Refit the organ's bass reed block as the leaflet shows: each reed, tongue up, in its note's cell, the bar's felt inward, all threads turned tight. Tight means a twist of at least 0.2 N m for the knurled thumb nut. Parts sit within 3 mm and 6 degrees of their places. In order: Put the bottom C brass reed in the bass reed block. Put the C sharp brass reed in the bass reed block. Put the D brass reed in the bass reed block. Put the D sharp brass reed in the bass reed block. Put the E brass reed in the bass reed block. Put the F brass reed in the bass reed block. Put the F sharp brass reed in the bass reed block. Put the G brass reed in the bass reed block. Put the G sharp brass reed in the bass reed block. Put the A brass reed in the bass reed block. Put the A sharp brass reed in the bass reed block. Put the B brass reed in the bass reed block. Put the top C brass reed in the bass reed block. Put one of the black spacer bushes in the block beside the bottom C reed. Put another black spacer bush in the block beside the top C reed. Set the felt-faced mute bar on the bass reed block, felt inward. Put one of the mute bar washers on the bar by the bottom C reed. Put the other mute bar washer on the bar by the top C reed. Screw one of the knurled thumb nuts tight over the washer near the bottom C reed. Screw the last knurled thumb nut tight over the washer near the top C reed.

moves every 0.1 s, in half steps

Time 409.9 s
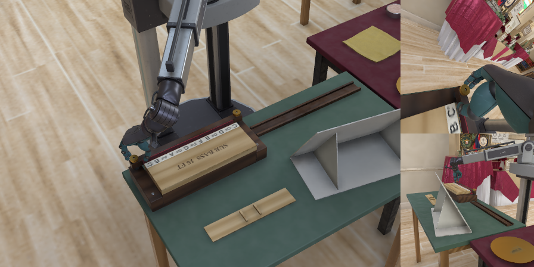C545 R428805533500600500403500525044t515521622i524580623m506581622r491531578l482532570e461750553

R502498499i500499500
R502490499i501497500m500497500
R501480497i501496500m500497500
R501466497i500497500
R500454500
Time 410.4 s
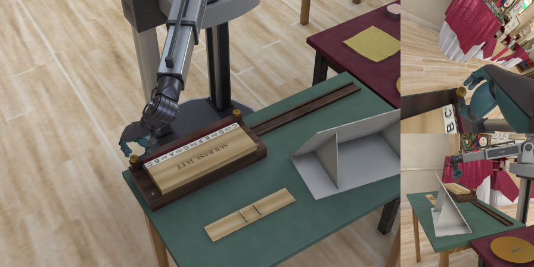C545 R428799533500600500403500526042t515519622i524577623m506576622r491531578l482532570e461747553

R500436500i500499500
R501422497
R502424499
R502434499
R501450497
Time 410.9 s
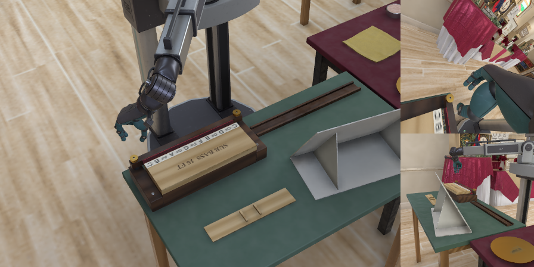C545 R428781533500600500403500526042t515519622i524577623m506576622r491531578l482532570e461731554

R501468497
R502484499
hold
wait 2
R499500498
hold
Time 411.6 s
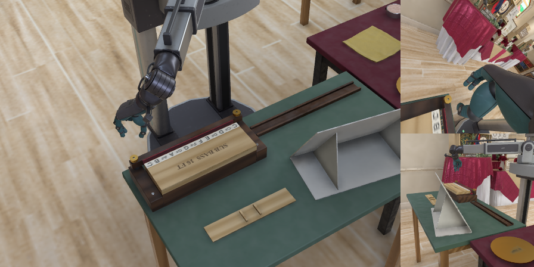C545 R428777533500600500403500525042t515519622i524577623m506576622r491531578l482532570e461727554

hold
hold
hold
hold
hold
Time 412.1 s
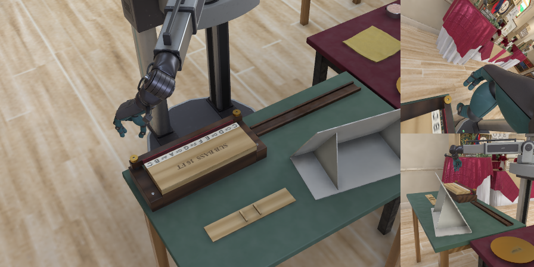C545 R428777533500600500403500525042t515519622i524577623m506576622r491531578l482532570e461727554

hold
hold
hold
hold
hold
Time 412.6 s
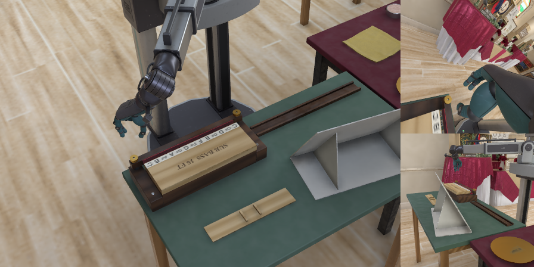C545 R428777533500600500403500525042t515519622i524577623m506576622r491531578l482532570e461727554

done
